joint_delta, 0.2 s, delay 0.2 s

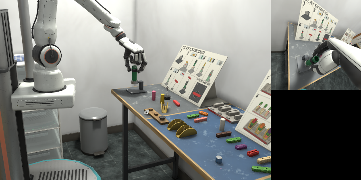R joints -30 2 126 -61 47 77, 534 161 145, -1 -1 -100, 91 -40 -1, 41, tips 21 35 177, 34 98 179, 9 97 178, -14 57 94, -30 56 84. Torso joints 466. Base. Camera 278 -1434 549, 15 94 -32, 99 -16 1

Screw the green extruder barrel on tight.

R584453552698266168501t500499500i500500500m500501500r500500500l500499500 B500500500
